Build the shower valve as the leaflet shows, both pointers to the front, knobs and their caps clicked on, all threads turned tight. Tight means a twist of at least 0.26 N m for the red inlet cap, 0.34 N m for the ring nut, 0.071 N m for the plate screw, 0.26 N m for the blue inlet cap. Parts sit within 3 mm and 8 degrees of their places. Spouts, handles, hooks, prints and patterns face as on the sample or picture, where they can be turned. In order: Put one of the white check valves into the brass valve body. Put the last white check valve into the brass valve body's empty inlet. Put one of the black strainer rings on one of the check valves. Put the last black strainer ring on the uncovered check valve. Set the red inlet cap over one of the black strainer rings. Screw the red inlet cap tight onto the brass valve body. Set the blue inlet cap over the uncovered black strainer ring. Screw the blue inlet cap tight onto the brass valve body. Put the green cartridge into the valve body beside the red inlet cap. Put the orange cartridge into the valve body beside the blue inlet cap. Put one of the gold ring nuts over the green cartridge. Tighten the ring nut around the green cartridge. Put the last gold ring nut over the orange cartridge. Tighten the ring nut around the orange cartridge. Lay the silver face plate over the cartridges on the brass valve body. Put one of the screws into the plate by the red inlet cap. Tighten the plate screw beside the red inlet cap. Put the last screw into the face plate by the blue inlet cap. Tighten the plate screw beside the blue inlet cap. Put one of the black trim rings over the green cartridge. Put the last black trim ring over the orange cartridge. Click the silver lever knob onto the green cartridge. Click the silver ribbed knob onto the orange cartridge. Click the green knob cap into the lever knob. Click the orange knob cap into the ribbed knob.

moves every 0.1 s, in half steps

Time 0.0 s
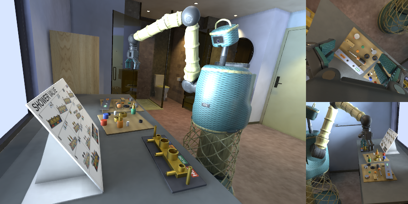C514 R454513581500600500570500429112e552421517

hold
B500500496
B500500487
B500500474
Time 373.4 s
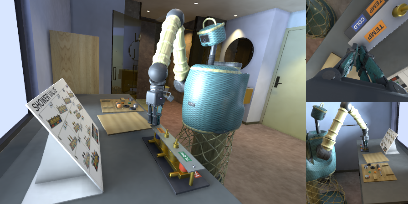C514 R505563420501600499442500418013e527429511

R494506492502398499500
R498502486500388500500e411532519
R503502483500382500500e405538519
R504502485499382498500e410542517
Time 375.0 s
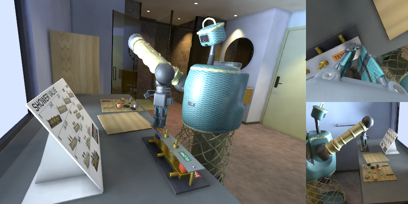C514 R512563417500600499528501596015e469467522

R502500514500390500500e464546513
R500500513500392500500e468544511
R496498511500396500500e469542513
R496500511500396500500e470544512
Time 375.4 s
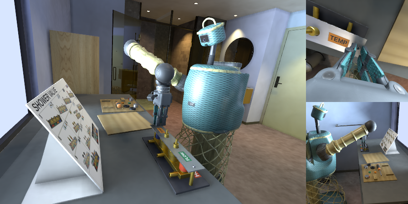C514 R511563420500600499448501586015e462477525

R494502510500406500500e475538512
R495504507500420500500e480532510
R497502504500448500500
R498502501500478500500
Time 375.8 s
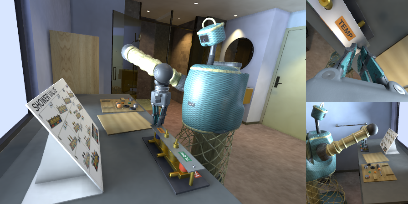C514 R510564422500600499414501551015e457484527

hold
hold
hold
R500500500500504500485
R502500499500516500500
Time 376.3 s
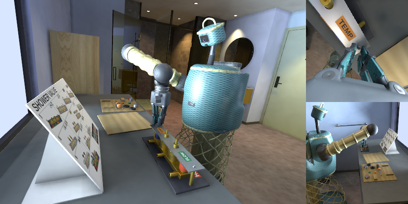C514 R510564422500600499413501550015e457484527

R504500498500530500500
R505498496500550500500e511484495
R505498493500568500500
R505500491500584500500e522468490
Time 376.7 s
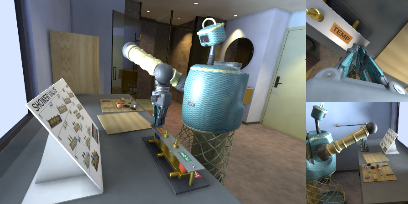C514 R511564421501600499432501573007e460480526

R504500489500598500500e525462488
R503500488500606500500e529458486
R498500487503608501500e533456486
R497500488503610501500e538454486
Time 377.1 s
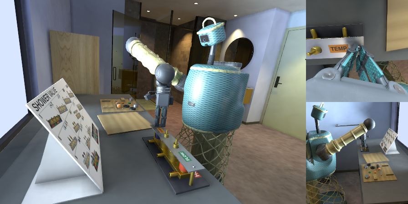C514 R512563418501600499509501600007e466471523

R493500490501612502500e539452488
R489502492501614502500e540452487
R488502494503614501500e545450487
R486502498504614503500e548448488
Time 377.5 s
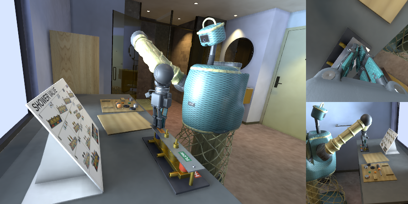C514 R510563415501600498581500558007e474461521

R485502501504614503500e550450489
R485502505503614501500e553450490
R484502508503614501500e557448490
R486502511505614502500e559450489
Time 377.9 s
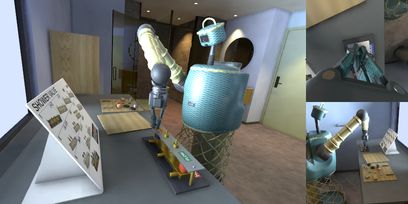C514 R508563414501600498599499486007e485450519

R486502513504614500500e564452489
R488502517504612500500e569450487
R492502520504612500500e571454486
R494504521504612500500e576456483
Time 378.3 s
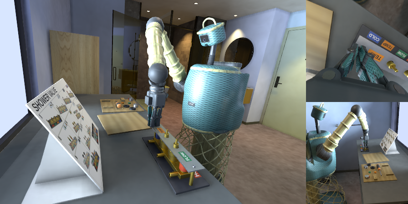C514 R505563416501600498544497410007e499440517

R497504521505612502500e585460479
R499504521505612502500e589462477
R501504520504610500500e591468476
R502504517504598500500e584474475
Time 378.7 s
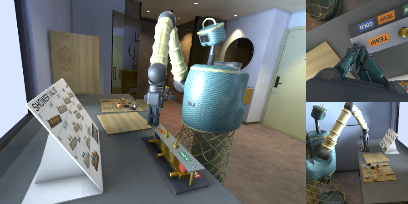C514 R505563419501600498472498404007e518431513

R502504514504580500500e569484478
R501504511503548501500e546490484
R499504507503518501500e520498490
hold
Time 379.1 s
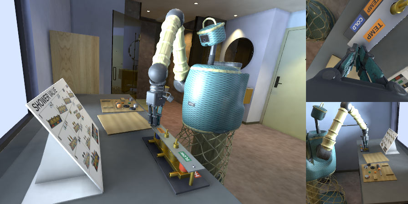C514 R506563420501600498430499429007e527429511

hold
R496504500503460501510
R493504495503420501507e435520513
R495504489500398500500e416528519
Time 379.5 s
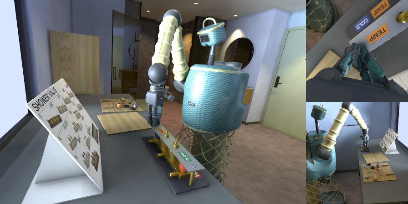C514 R505563420501600499445500416015e521430512

R497504484500386500500e409536518
R503504483500382500500e408542516
R507504483499382498500e411548514
R509504487501382497500e418550513
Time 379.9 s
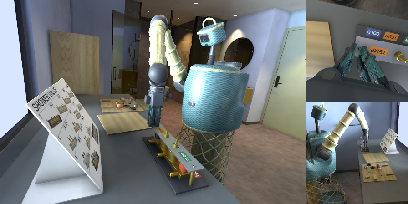C514 R505563417500600499537499407014e502439516

R510504488501382497500e425552510
R514504489499382498500e428554508
R516502492499384498500e433554508
R516502497500384500500e439554507
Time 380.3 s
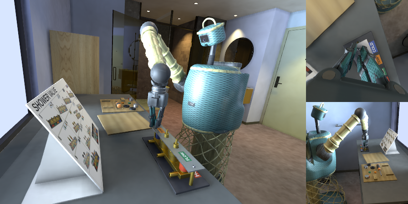C514 R507563415500600499595500470014e486450518

R515502499500384500500e444554507
R517502503501384497500e448552507
R516502506501384497500e452552507
R513502509500386500500e454550511
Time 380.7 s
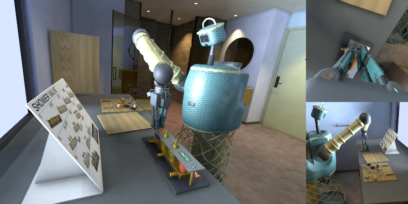C514 R510563415500600499583500555014e475461520

R512502510500390500500e459548511
R508500512500390500500e461546510
R504500513500388500500e462546514
R502500514500392500500e466546512
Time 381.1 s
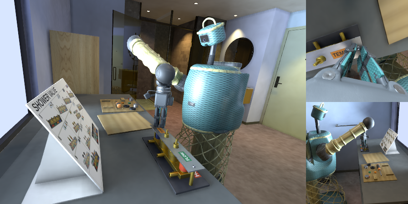C514 R512563418500600499514501599014e466471523

R500500513499394498500e469544513
R496500511500394500500e470542512
R494500512500396500500e474540510
R494500510500404500500e476538510
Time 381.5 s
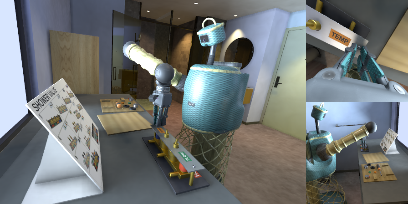C514 R511563420500600498438501579014e459480526

R495500507500420500500e481532507
R497500504500448500500e490520503
R498500501500478500500
hold
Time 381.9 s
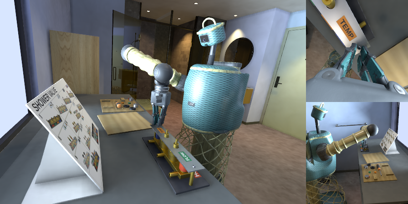C514 R510563422500600498412501547014e457485527

hold
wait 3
R501500497
hold
hold
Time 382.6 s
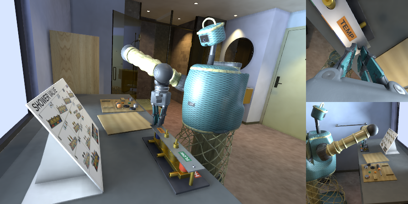C514 R510563421501600499412501547014e457485527

hold
R503500501500516500486
R504500498500532500500
R509500496500550500500e512484492
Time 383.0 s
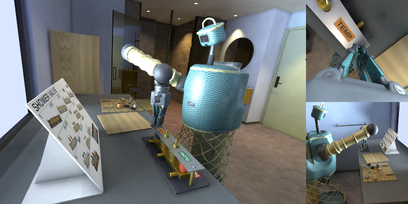C514 R510564421501600499418501558008e458483527

R510500493500566500500e515478490
R509500491500584500500e523468487
R510500488500600500500e527462487
R506500486502606499500e529460486
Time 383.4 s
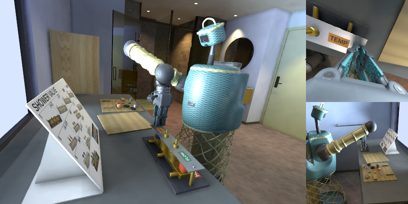C514 R512564419500600499467501595007e462477524

R505500487500608500500e531458485
R500502487500608500500e533456486
R498502487500608500500e536456487
R495502489501610502500e539454488
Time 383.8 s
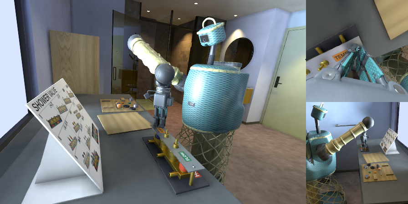C514 R511563416500600499547501588007e469467522

R493502490501612502500e541454489
R490502494501614502500e544452490
R489502496503614501500e548450488
R488502499503612501500e550450489
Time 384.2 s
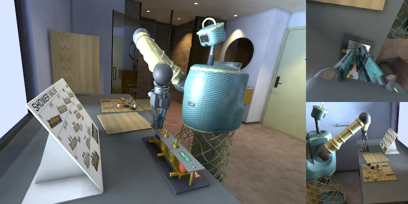C514 R509563414500600499598500522007e478457519

R488502503503614501500e555450489
R487504506503614501500e557450490
R489504510503614501500e563450487
R490504512503612501500e567450487
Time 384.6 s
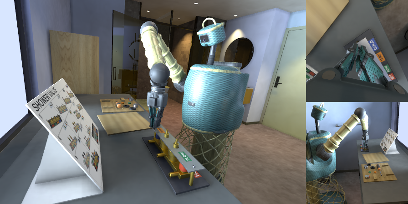C514 R506563415501600498580498440007e490446518

R492504515504614500500e573452485
R494504516504614500500e576456483
R497504517504614500500e580458481
R500504518504614500500e585462479
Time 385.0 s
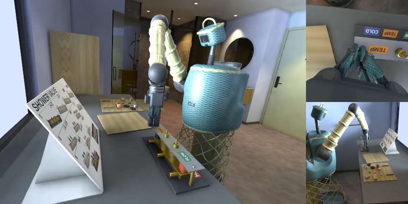C514 R505563417501600498517498402007e506436516

R502504517504612500500e588466475
R503504516504600500500e582474476
R503504512504582500500e569482478
R502504508503550501500
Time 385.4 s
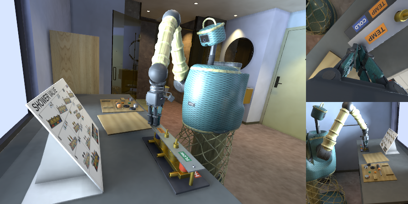C514 R506563420501600498437499422007e523430512

R500504504503520501500
hold
hold
R497504499502462499510
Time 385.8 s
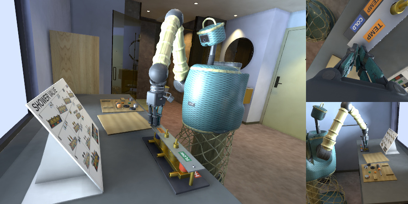C514 R506563420501600499430500429007e526429511

R495504494502426499507
R496504491500404500500e419528517
R498504486500394500500e411534519
R502504486499392498500e414540515
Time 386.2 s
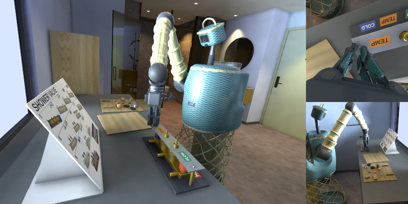C514 R505563419500600499478499402014e511434515

R506504484501392497500e418544513
R506504486501390497500e421548512
R509504487499390498500e427548511
R513504489499390498500e431550509
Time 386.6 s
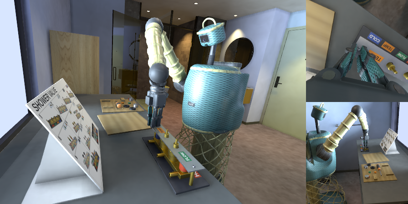C514 R506563415500600499564499423014e495443517

R514502491500390500500e435552507
R514502493500392500500e441552506
R514502498501392497500e445550506
R516502501501392497500e449550505
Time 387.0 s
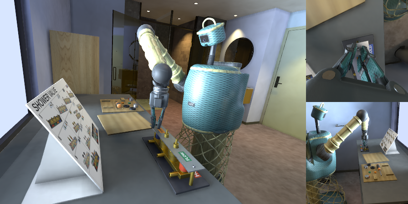C514 R508563414500600499600500495014e482454519

R514502502500392500500e452550506
R513502505500392500500e457548507
R512500507502394499500e460548508
R510500511502394499500e461546510
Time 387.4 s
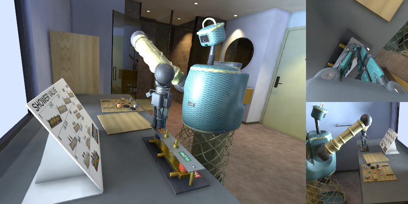C514 R511563415500600499572501570014e472464521

R508500512499394498500e463544511
R506500513499392498500e464544513
R504500513500392500500e466544512
R500500513500394500500e468544511
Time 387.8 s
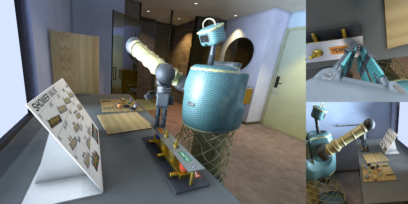C514 R512563418500600499497501600014e464474523

R497500512500396500500e470542512
R494500512500398500500e473540513
R494500510500404500500e477538511
R494500505500418500500e480532510
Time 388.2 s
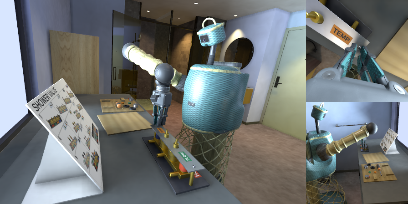C514 R511563421500600499429501570014e458483526

R495500504500434500500e486524507
R496500502500462500500
hold
hold
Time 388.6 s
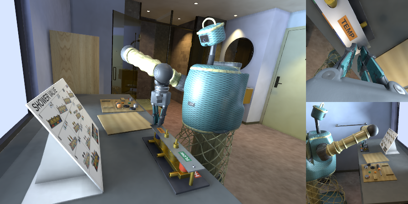C514 R510563421500600499410501544014e456486527

hold
R502500499500516500486
R504500498500532500500
R509500496500550500500e509484496
